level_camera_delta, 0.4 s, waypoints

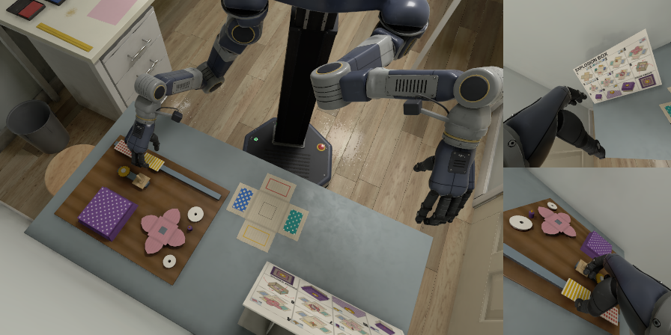R -323 945 498, 0 100 -2, -47 -2 -88, 51, tips 15 14 124, 23 80 125, 6 80 125, -10 40 66, -21 39 60. L 363 639 251, 0 100 0, 14 0 99, 96, tips 15 12 123, 21 -106 124, 4 -106 125, -13 -107 122, -28 -104 102. Base. Camera 1020, 1 90 44, 100 -1 0

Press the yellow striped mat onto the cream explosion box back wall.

R494504504500500500500t500500500i500500500m500499500r500500500l500500500 L500500500500500500500 B500500500
